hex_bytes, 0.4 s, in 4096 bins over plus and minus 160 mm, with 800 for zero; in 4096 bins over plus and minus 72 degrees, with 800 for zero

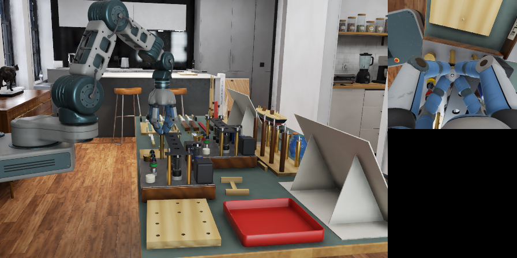R -119 292 1356, 0 100 0, 92 0 -40, 17, tips 0 -18 156, 18 0 156, 0 18 156, -18 0 157. Base. Camera 470, 0 21 98, 100 -2 0

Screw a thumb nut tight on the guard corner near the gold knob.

800800800800800800D028006BB8819D58068F38009C48EE61F8068F8800800800
